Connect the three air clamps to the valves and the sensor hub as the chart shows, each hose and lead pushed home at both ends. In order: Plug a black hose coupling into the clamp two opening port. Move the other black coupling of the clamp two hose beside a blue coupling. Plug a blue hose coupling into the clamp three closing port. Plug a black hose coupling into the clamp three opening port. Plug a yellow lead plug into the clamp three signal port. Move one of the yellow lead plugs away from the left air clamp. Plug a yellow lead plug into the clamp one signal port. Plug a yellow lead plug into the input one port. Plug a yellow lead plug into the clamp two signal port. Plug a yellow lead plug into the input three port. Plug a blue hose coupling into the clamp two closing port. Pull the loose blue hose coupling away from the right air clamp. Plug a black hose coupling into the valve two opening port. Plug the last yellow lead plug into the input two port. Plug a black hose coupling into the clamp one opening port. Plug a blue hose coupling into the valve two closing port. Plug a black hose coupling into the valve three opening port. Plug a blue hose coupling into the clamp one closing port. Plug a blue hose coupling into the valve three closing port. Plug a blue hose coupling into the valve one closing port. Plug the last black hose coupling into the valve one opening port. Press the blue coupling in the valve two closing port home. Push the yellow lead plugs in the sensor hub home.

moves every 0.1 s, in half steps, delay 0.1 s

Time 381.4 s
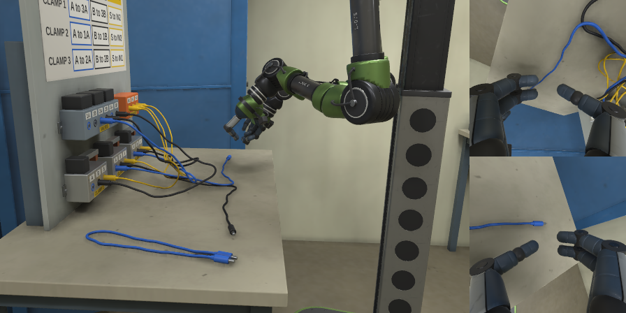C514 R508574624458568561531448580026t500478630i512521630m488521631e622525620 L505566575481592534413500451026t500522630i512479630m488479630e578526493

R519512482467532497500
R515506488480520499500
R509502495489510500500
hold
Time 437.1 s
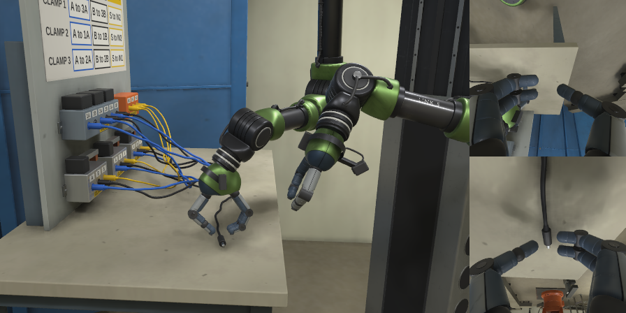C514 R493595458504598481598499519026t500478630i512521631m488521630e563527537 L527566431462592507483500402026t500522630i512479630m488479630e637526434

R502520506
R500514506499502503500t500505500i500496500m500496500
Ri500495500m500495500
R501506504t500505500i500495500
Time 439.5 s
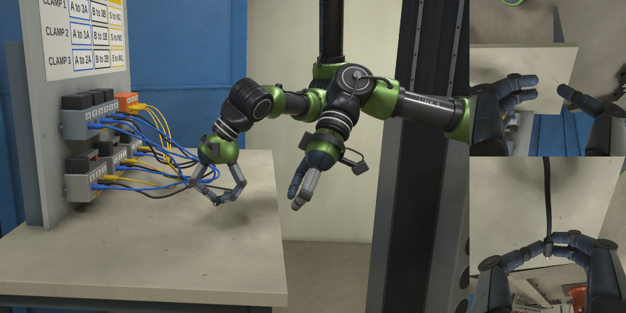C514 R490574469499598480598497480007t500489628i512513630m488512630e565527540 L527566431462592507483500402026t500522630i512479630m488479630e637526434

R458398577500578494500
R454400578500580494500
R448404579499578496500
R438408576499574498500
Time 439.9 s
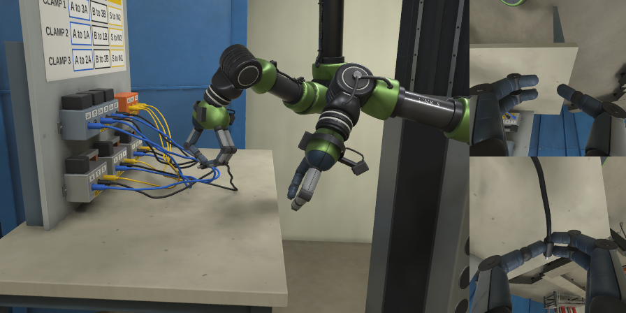C514 R482558481494598481580493441006t500489627i512513630m488512630e563527535 L527566431462592507483500402026t500522630i512479630m488479630e637526434

R429416573499568503500
R419420570498564505500
R412426568496558508500
R405430567497554510500
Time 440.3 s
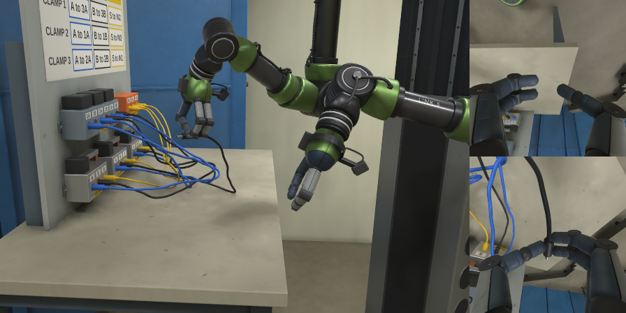C514 R470545492485597482554493416006t500489627i512513630m488512630e553528528 L527566431462592507483500402026t500522630i512479630m488479630e637526434

R401438566497550510500t500509495i500491496
R395450562498548507500m500492496
R389468557498544501500t500507497i500493497m500493497
R382490551499538496500t500506497m500494497
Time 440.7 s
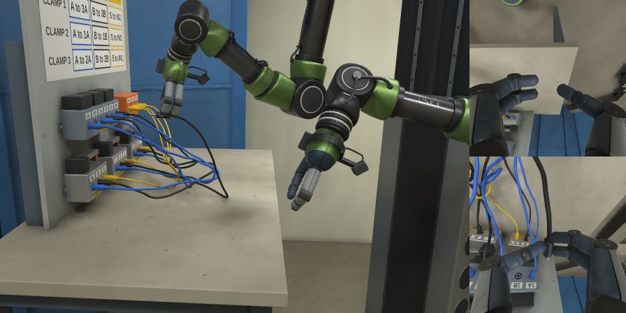C514 R452536503477596486529493405006t500489627i512513631m488512631e538526522 L527566431462592507483500402026t500522630i512479630m488479630e637526434

R380512544499530492500t500507497m500493497
R383530536498522490500t500508496i500492496m500492496
R397538527499516492500t500509494i500491495m500491495
R417536517500510494500t500510494i500490495
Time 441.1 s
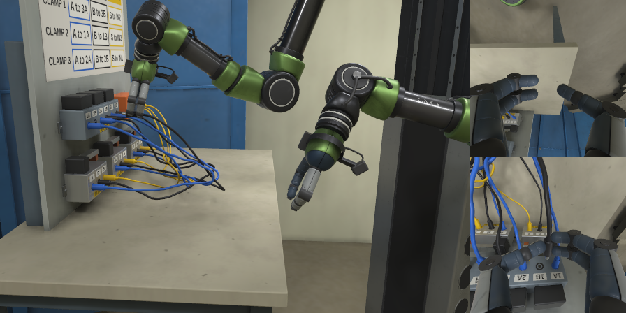C514 R433540509481597488514491401007t500489628i512513631m488512631e521521519 L527566431462592507483500402026t500522630i512479630m488479630e637526434

R442530510
R463520503500502500500
R479512501
R489506500t500508496i500492496m500492496
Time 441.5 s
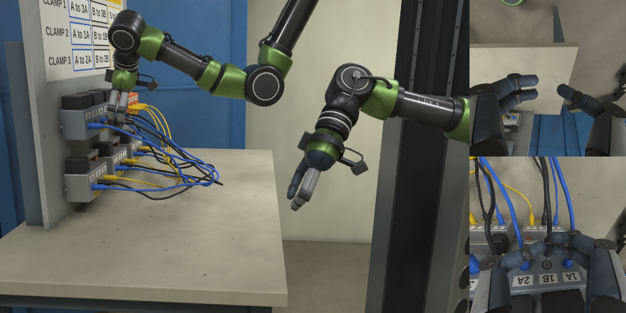C514 R424544510482598488512490401006t500489627i512513631m488512631e515518519 L527566431462592507483500402026t500522630i512479630m488479630e637525434

Rt500506497i500493496m500493496
hold
hold
hold
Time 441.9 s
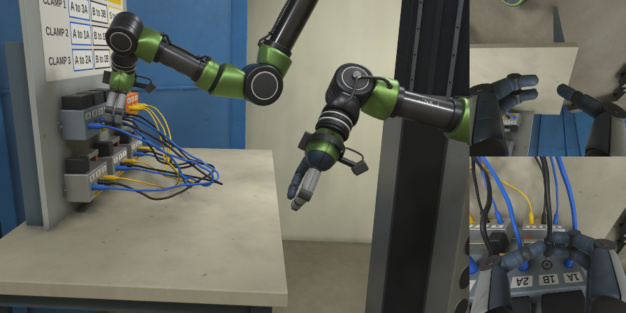C514 R424545510481598488512490401007t500489628i512513631m488512631e515518519 L527566431462592507483500402026t500522630i512479630m488479630e637525434

hold
hold
hold
R504498499
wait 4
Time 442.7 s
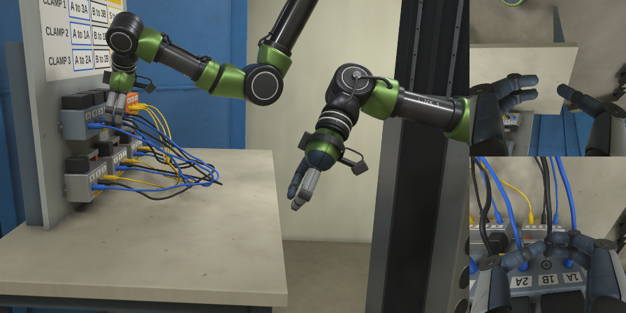C514 R424545510481598488512490401007t500489628i512513631m488512631e515518519 L527566431462592507483500402026t500522630i512479630m488479630e637525434

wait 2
R498494501499500498500
R494492502
R490488502
R488490502501498497500
R488494502
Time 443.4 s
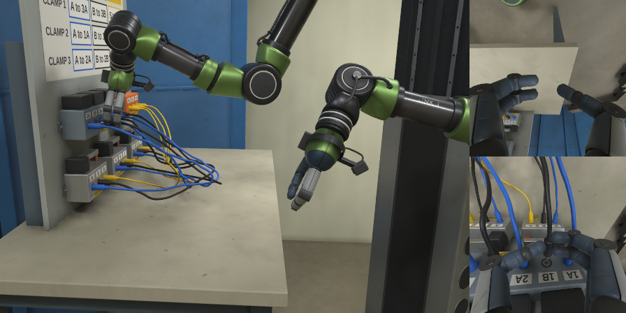C514 R422544510482598488512490401007t500489628i512513631m488512631e513517518 L527566431462592507483500402026t500522630i512479630m488479630e637525434

R490498502
R490502502
R490502502
R490502502
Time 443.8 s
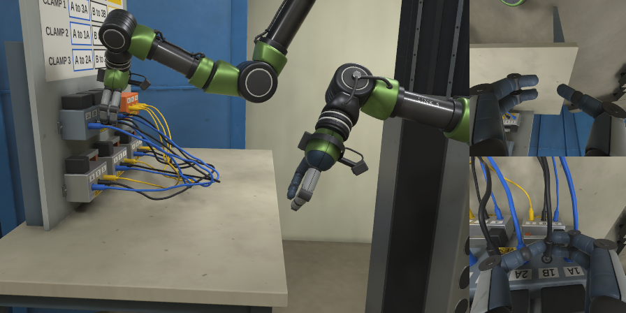C514 R420544510483598489512491401007t500489628i512513631m488512631e511516518 L527566431462592507483500402026t500522630i512479630m488479630e637525434

R490498502
R492496501
R494494500t500507496
Rt500509495i500492495m500492495
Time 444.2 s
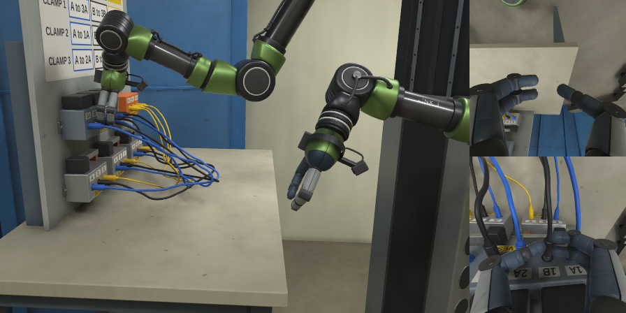C514 R419544510483598488513491401007t500489628i512513631m488512631e510515518 L527566431462592507483500402026t500522630i512479630m488479630e637525434

Rt500510494i500491495m500491495
Rm500490495
Ri500490495
hold
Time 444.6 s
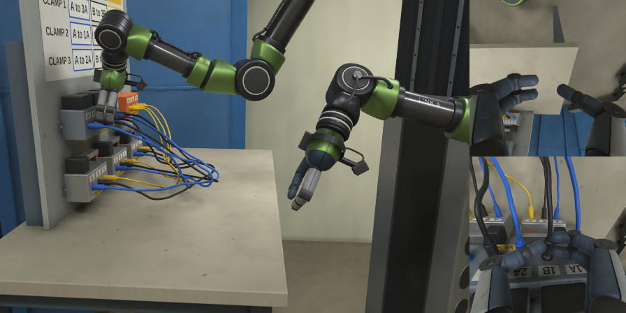C514 R419544510483598489512491401006t500490627i512513631m488512631e510515518 L527566431462592507483500402026t500522630i512479630m488479630e637526434

hold
hold
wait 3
R494498502t500513491i500487493m500487492
R490498502t500514490i500487492
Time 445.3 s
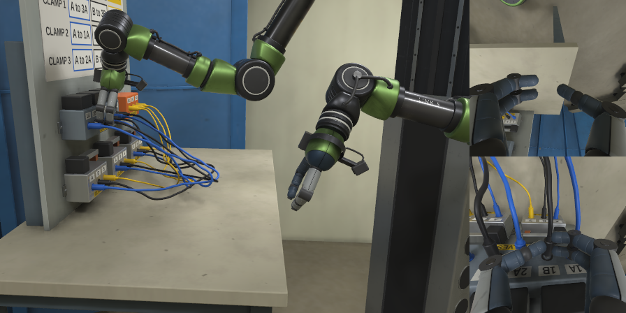C514 R418544510483598489513491401006t500490627i512513631m488512631e510515518 L527566431462592507483500402026t500522630i512479630m488479630e637526434

R482498502i500486492
R477496502
R476496504
R475498503
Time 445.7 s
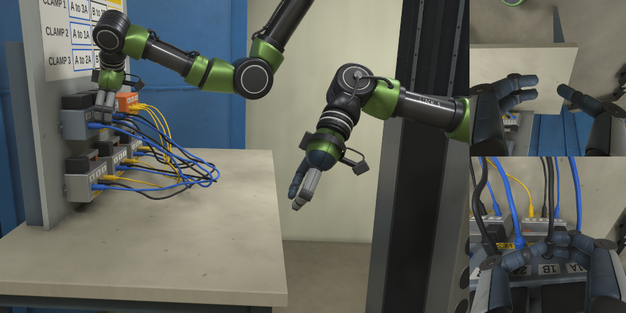C514 R417544510484598489513491401005t500491626i512513631m488512631e508514518 L528566431462592507483500402026t500522630i512479630m488479630e637526434

R476498504
hold
hold
hold
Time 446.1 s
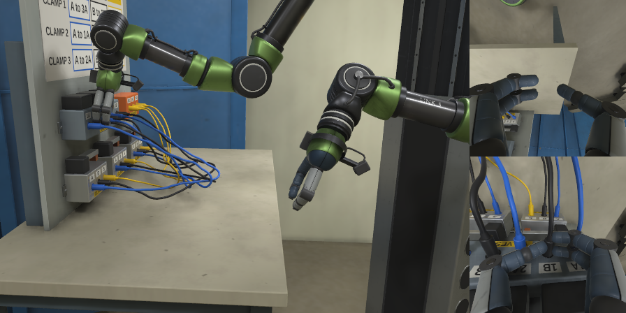C514 R416544510484598489513491401005t500491626i512513631m488512631e507514518 L528566430462592507483500402026t500522630i512479630m488479630e637526434

hold
R490496502
R496496501
R503498501
R509498501
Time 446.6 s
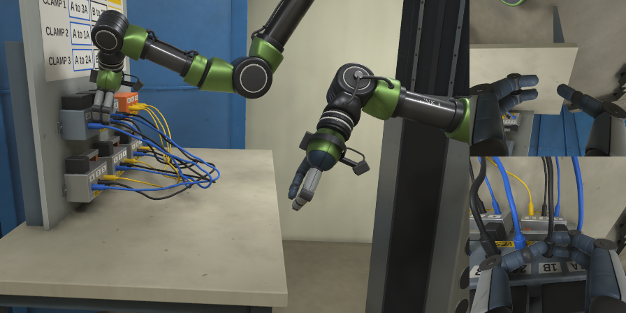C514 R416544510483598489513491401005t500491626i512513631m488512631e508514518 L528566431462592507483500402026t500522630i512479630m488479630e637526434

R509498501
hold
Rt500512493i500487493
Rt500508496i500490495m500490495
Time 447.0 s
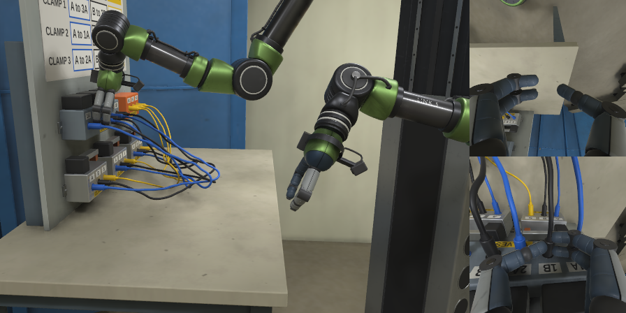C514 R417544511483598488513490401005t500491626i512513631m488512631e509515518 L527566431462592507483500402026t500522630i512479630m488479630e637525434

Rt500510495i500489494m500489494
Rt500512493i500488493m500487493
R504498501t500513492i500487492m500487492
hold
Rm500486492
hold
Rt500511493m500487493
Rt500504497i500493495m500493495
Rt500495501i500502498m500502498
Rt500490503i500506499m500506499
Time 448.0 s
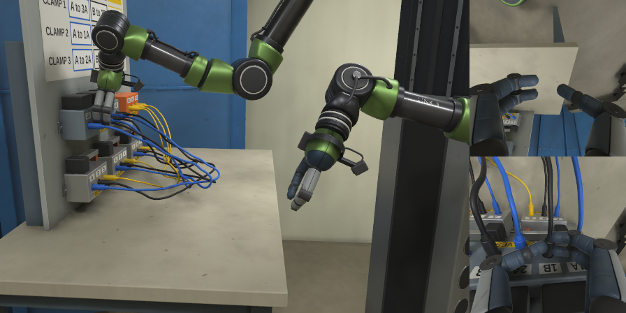C514 R417544511483598488513491401006t500490627i512513631m488513631e509515518 L527566431462592507483500402026t500522630i512479630m488479630e637525434

Rt500489503i500506500m500507500
hold
Rm500502500
Rt500496501
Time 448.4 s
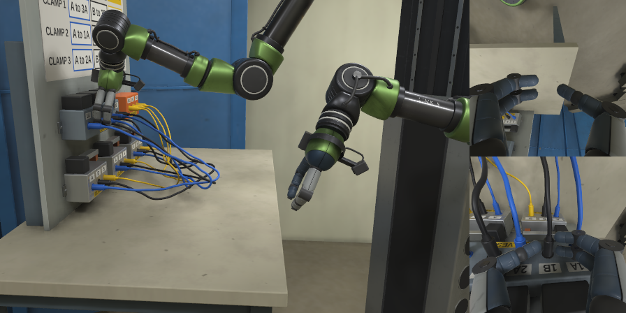C514 R417544510483598489512491401021t500481629i512519631m488519631e509515518 L528566431462592507483500402026t500522630i512479630m488479630e637525434

R501500502
Rt500497502
Rt500497502
hold
R503500503
R507496502
R513490502
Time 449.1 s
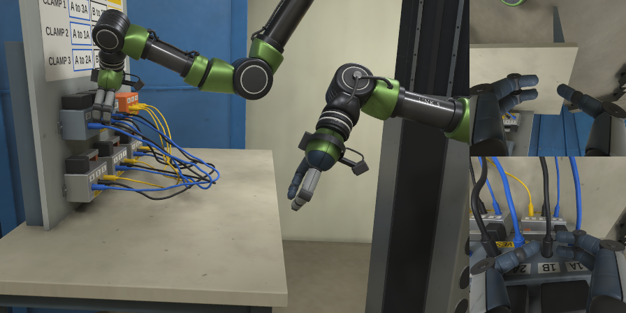C514 R417544510483598489512491401022t500480629i512519631m488519630e509515518 L527566431462592507483500402026t500522630i512479630m488479630e637525434

R524480502
R538470499498498501500
R557464492499496503500t500501500
R579466482497492503500t500495499i500507500m500507500
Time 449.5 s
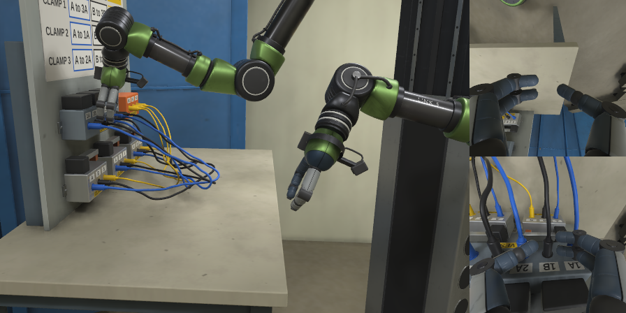C514 R421541511483598488513490401024t500478631i512519631m488519630e512516518 L527566431462592507482500402026t500522630i512479630m488479630e637525434

R603474473498486505500t500490499i500512500m500512500
R622482466496482508500
R634490460497478510500
R640496458497476510500
